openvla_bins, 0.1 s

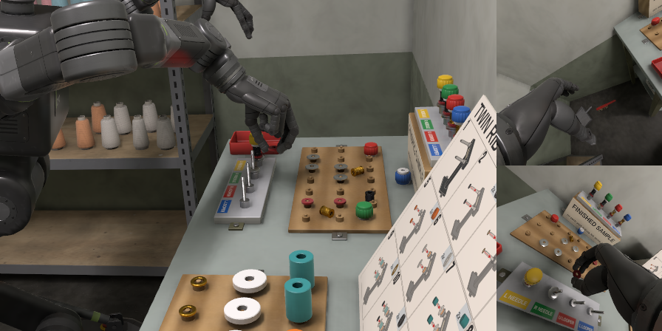R 44 -37 1170, 11 92 38, 98 -5 -18, 13, tips 15 33 124, 24 61 125, 6 62 125, -10 41 57, -22 42 51. L -57 -315 1563, 7 92 39, -99 11 -8, 96, tips 15 12 123, 21 -106 124, 4 -106 125, -13 -107 122, -28 -104 102. Base. Camera 508, -7 -92 -39

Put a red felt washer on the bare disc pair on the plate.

120 127 132 128 128 128 0 128 128 128 128 128 128 128 128 128 127 128 128 128 128 128 128 128 128 128 128 128 255 128 128 128 128 128 128 128 128 128 128 128 128 128 128 128 128 128 128
